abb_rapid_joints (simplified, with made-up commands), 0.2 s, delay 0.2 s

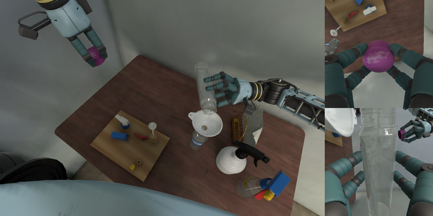R joints 68 44 -94 79 -3 69 72, 459 -46 228, -24 97 1, 10 2 100, 41, tips 19 -29 130, 19 28 131, -19 28 130, -19 -28 131. L joints 104 74 -78 120 -74 101 99, 404 272 355, 13 -11 -98, 64 77 0, 29, tips 18 22 130, 19 -23 130, -19 -18 130, -19 17 130. Torso joints 708. Base. Head 14 58. Camera 121 17 625, 51 13 -85, 24 -97 0
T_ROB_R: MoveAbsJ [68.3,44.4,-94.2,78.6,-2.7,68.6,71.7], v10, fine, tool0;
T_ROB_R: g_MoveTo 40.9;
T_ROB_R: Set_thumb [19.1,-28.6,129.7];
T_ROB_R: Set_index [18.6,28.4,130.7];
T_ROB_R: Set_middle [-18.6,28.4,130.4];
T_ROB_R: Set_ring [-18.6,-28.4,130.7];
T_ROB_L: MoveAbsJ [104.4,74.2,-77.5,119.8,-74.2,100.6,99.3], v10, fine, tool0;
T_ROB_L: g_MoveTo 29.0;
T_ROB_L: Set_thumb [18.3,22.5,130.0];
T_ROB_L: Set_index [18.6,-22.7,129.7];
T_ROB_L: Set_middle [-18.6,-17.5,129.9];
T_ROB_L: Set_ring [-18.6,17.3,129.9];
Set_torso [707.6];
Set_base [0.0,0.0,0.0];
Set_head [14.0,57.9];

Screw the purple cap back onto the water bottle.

T_ROB_R: MoveAbsJ [68.3,44.4,-94.2,78.6,-2.7,68.6,71.6], v10, fine, tool0;
T_ROB_R: g_MoveTo 26.1;
T_ROB_R: Set_thumb [18.9,5.0,115.0];
T_ROB_R: Set_index [18.6,-20.2,101.7];
T_ROB_R: Set_middle [-18.6,-19.0,102.6];
T_ROB_R: Set_ring [-18.6,20.4,102.7];
T_ROB_L: g_MoveTo 14.0;
T_ROB_L: Set_thumb [16.8,-8.6,114.9];
T_ROB_L: Set_index [24.6,23.3,94.7];
T_ROB_L: Set_middle [-11.6,22.6,103.9];
T_ROB_L: Set_ring [-11.6,-22.7,102.9];
